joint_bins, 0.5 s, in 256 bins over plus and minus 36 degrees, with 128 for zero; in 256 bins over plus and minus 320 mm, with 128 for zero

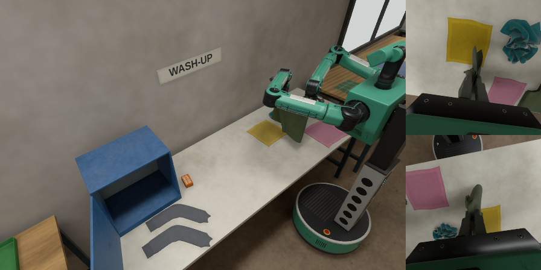R joints 103 2 -98 111 -81 78 -74, 380 110 333, 0 1 -100, -1 100 1, 7. L joints 97 29 -98 94 -84 86 65, 608 106 332, -1 1 -100, 0 -100 -1, 8. Torso joints 768. Base. Camera -313 1396 1326, 64 -40 -65, -58 -81 -8

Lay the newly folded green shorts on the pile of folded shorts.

128 128 128 128 128 128 128 10 128 128 128 128 128 128 128 18 128 112 67 128
